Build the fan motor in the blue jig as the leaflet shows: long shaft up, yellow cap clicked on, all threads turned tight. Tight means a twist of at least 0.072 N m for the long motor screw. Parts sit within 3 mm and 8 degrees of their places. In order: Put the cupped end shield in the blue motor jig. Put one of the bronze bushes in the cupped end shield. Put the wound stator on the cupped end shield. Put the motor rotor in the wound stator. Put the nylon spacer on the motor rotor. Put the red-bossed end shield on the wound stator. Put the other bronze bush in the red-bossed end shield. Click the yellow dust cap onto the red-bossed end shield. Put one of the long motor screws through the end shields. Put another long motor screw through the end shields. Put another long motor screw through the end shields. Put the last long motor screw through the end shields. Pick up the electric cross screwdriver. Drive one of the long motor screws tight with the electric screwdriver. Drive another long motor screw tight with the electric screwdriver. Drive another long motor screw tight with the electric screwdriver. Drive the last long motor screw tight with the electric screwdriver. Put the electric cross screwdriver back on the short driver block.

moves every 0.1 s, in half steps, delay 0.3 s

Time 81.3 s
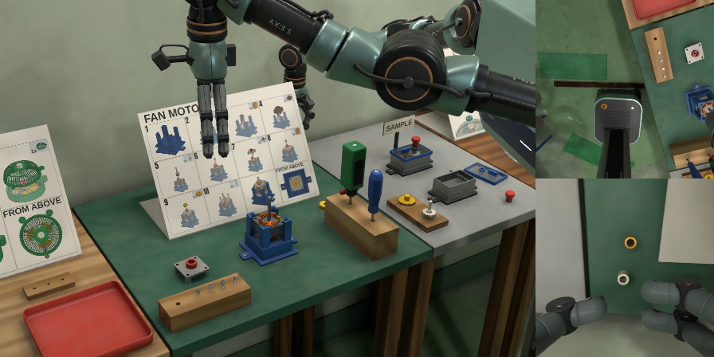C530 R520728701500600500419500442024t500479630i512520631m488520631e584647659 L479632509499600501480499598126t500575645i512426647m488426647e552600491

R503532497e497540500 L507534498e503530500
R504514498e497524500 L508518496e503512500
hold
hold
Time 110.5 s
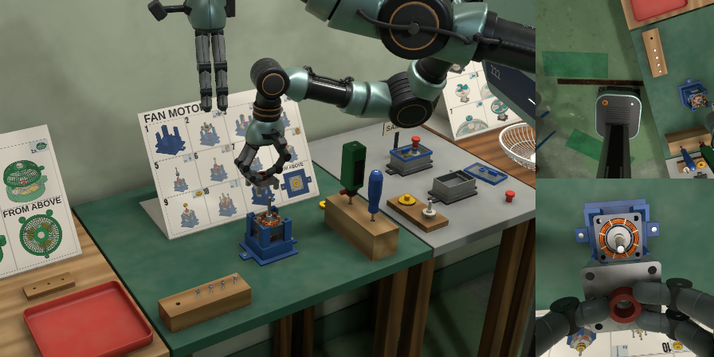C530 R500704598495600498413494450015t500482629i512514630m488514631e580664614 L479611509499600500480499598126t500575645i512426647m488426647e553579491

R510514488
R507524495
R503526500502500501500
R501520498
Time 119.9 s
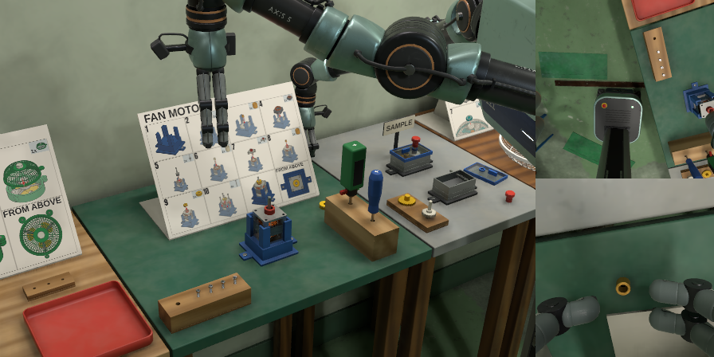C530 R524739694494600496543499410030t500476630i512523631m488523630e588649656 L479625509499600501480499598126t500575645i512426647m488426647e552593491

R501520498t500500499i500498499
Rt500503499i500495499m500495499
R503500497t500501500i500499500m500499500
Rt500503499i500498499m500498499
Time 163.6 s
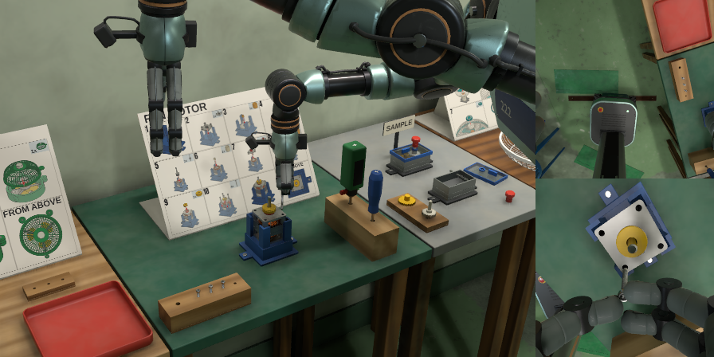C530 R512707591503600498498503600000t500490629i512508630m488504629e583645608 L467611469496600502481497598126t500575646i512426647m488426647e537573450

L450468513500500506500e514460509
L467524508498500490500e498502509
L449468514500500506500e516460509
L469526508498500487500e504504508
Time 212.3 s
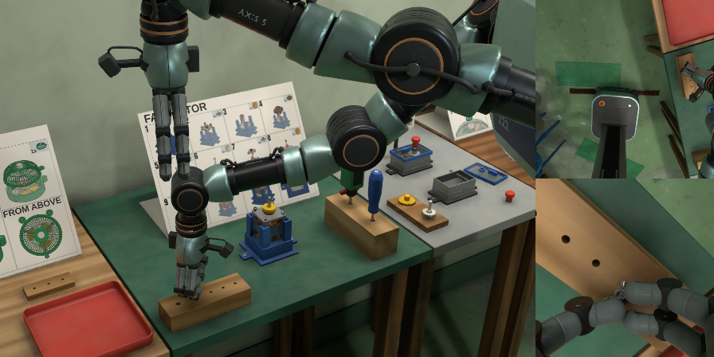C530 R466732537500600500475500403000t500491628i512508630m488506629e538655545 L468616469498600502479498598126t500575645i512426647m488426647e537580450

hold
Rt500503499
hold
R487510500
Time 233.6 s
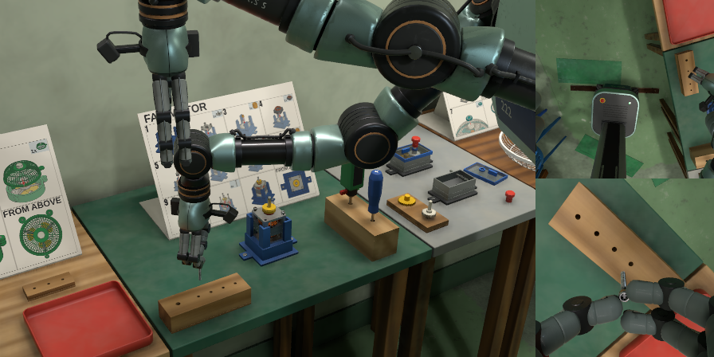C530 R470714541500600500481500402000t500490630i512509631m488504629e544655549 L469611468499600502478498598126t500575645i512426647m488426647e537574449

R551466585500462500500 L463494510
R550470584498462499500 L464498512
R550476584500462497500 L460494510
R548482583501462498500 L460494510
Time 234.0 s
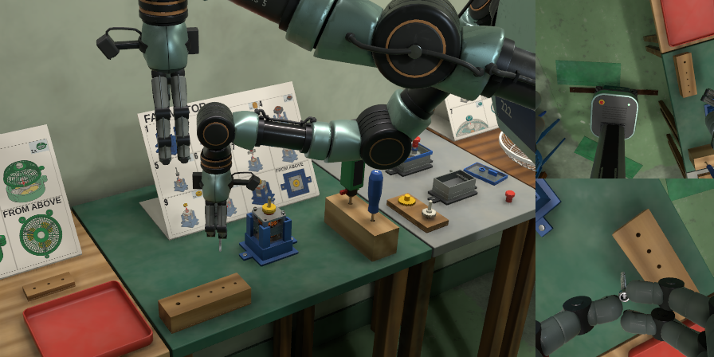C530 R481706557500600500506500400000t500490630i512509631m488504629e554660563 L469611468499600501478498598126t500575645i512426647m488426647e537575449

R546492578500464500500 L468506510500500494500
R542502577500464500500 L449462533512508508500
R533514567498470499500i500493496 L457488513499500502500e498514509
R524524555500474500500 L467500501
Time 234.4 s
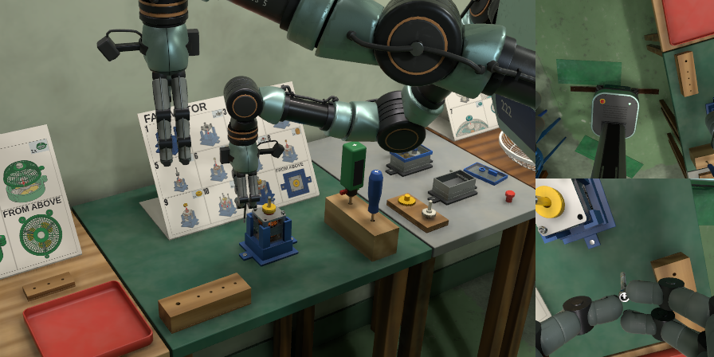C530 R494701575500600501537501407000t500490630i512509631m488504629e565659582 L469612469500600502479498598126t500575645i512426647m488426647e537575449

R512534536500484500500 L450472525509504508500
R497536519 L457492508498500499500
R495528509500500500500
R492518506 L476532501492498488500
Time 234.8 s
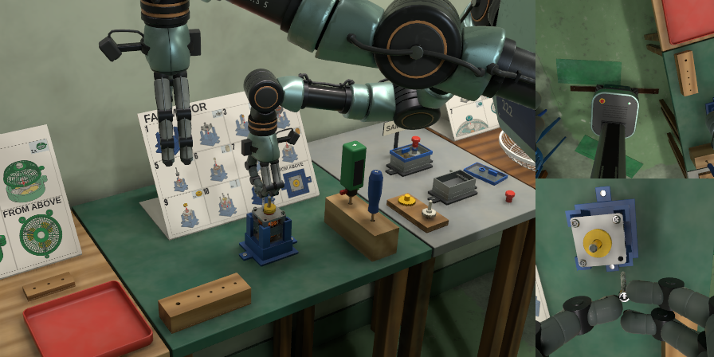C530 R500704584500600500551500414000t500490630i512509631m488504629e573655594 L467607471495600505480494598126t500575645i512426647m488426647e537573449

L464504512
L460490513500500500500
L464492512
hold
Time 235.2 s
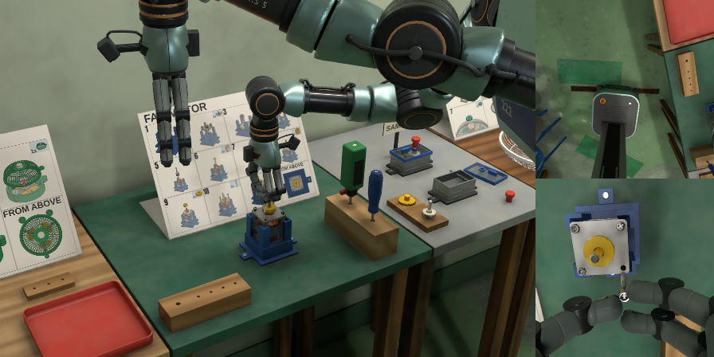C530 R500707584500600500552500414000t500490630i512509631m488504629e573655593 L468611468498600502479498598126t500575645i512426647m488426647e537576449

hold
hold
hold
hold
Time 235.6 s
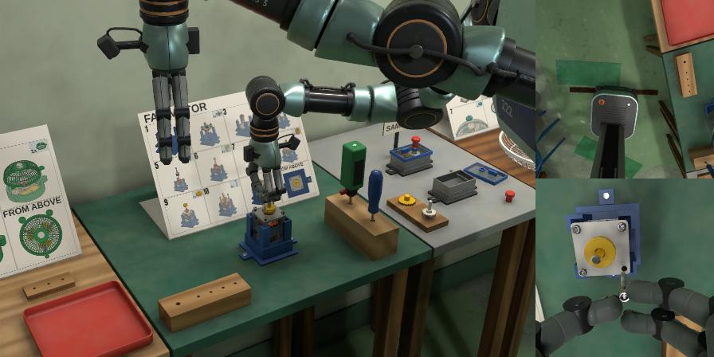C530 R500707584500600500552500414000t500490630i512509631m488504629e573655593 L468610469498600502478498598126t500575645i512426647m488426647e537575449

hold
R492506506
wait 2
R490512505500500497500 L461498512
R490518505500500494500 L464500512
R490520505501502493500 L461496512
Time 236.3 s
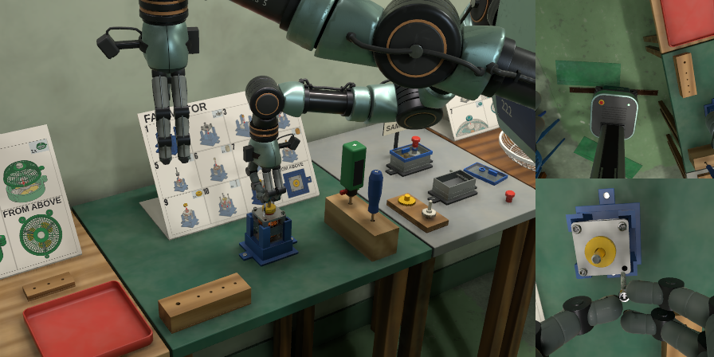C530 R500707584500600500552500414000t500490630i512509631m488504629e573655593 L468610469498600502478498598126t500575645i512426647m488426647e537575449

R490518505500502494500
R492518506
R493518505 L461494512
R493516505t500502500i500495498
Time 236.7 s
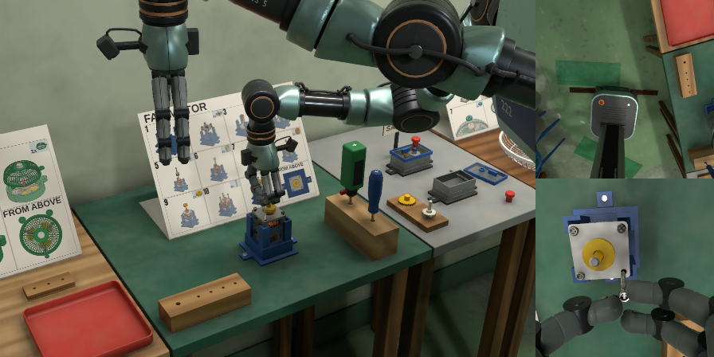C530 R500710584505600499552497414000t500490629i512508631m488504629e571656591 L469611468499600502478498598126t500575645i512426647m488426647e537574449

L463494513
L463498513500500497500
L458496512
L468510510
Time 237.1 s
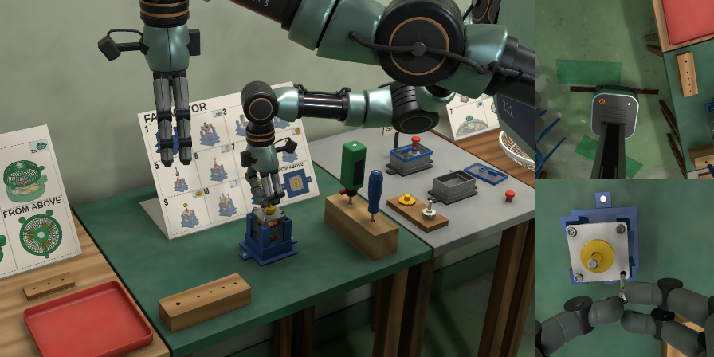C530 R500710584505600499552497414000t500491629i512508630m488504629e570656590 L469610468498600502478498598126t500575645i512426647m488426647e537575449

L460502513498502496500
L460492513
L470508511497500495500
L458496512498500499500
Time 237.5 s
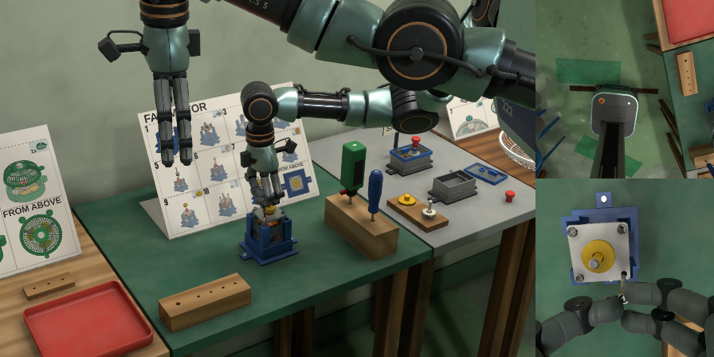C530 R500710584505600499552497414000t500490629i512507630m488504629e570656590 L469610468499600502478498598126t500575645i512426647m488426647e537574449

L463500510498500496500
L464504512
L457496513
L470532511496502489500
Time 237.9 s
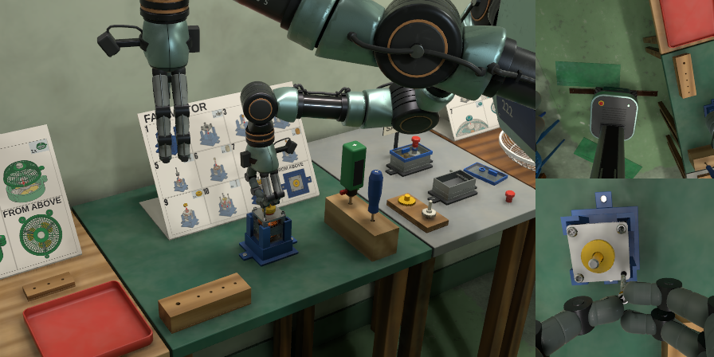C530 R500710585505600499552497414000t500490629i512507630m488504629e570656590 L469610468498600502478498598126t500575645i512426647m488426647e537574449

L447492529510506503500
L454480514502500504500
L461476503
L465498507495498496500
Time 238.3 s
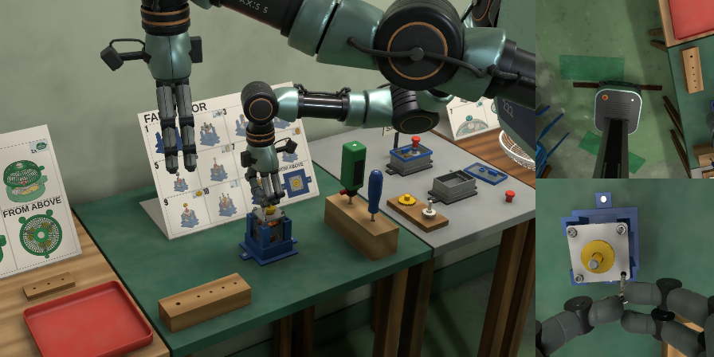C530 R500710585505600499552497414000t500490629i512507630m488504629e570657590 L470614469501600503480497598126t500575645i512426647m488426647e537576449

L447456534511508509500
L466506513497500495500
L470534501492498491500
L466520503495498490500
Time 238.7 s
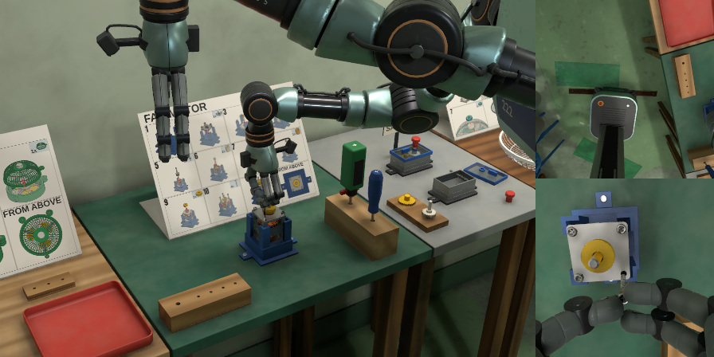C530 R500710584505600499552497414000t500490629i512507630m488504629e570656590 L468608470496600505480495598126t500575645i512426647m488426647e538572449

L462492507498500496500
L471506510
L459498515498500499500
R492510506 L459494515
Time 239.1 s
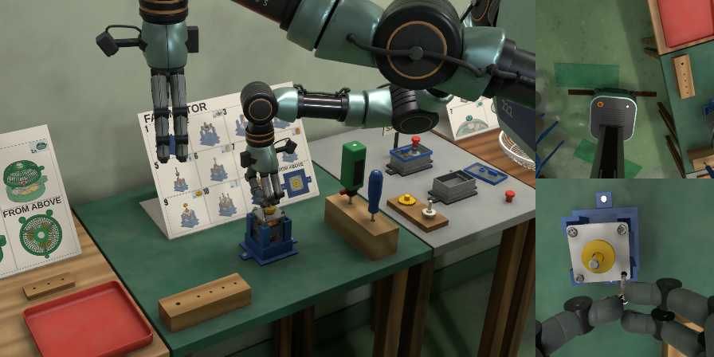C530 R500710584505600499552497414000t500490629i512507630m488504629e570656590 L469610468498600502479498598126t500575645i512426647m488426647e537574449

R492508506 L463498513500500497500
R490504505 L461496512500500497500
R492504504t500503499 L457492511
R493502505
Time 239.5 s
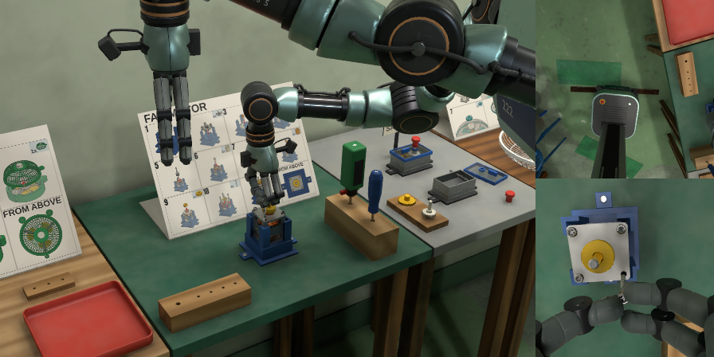C530 R500710585505600499552497414000t500490629i512507630m488504629e570656590 L469611469499600502478498598126t500575645i512426647m488426647e537575449

R495502506
L466508513
L467502511498500496500
L463490510498500499500
